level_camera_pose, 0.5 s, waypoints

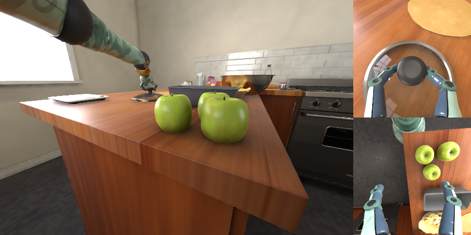R 138 -132 197, 0 100 0, -87 0 50, 83, tips 0 -50 96, 0 49 97. L -133 45 634, 0 66 75, 100 0 0, 34, tips 0 22 97, 0 -23 97. Camera 1008, 0 29 96, 100 0 0
R534467299500600500413500550083t500500500i500500500 L467511409500566575600500500034t500500500i500500500

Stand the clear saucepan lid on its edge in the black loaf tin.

L467511409500566575600500500002t500488496i500520494
